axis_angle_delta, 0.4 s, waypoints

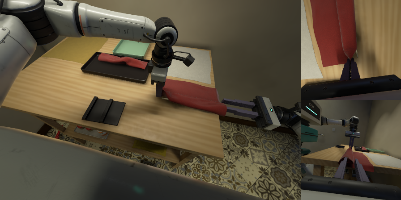R 477 -224 16, -1 100 0, 100 1 0, 30. L 469 62 15, 0 0 -100, -100 -2 0, 3. Base. Head 14 54. Camera 141 18 422, 56 14 -81, 25 -97 0

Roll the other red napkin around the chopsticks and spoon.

right position: 0.0 -0.1 0.0
left position: -0.1 1.3 0.0; rotation: 0.98 0.19 0.02 0.1; gripper: 0.2
base: 0.0 0.0 0.0
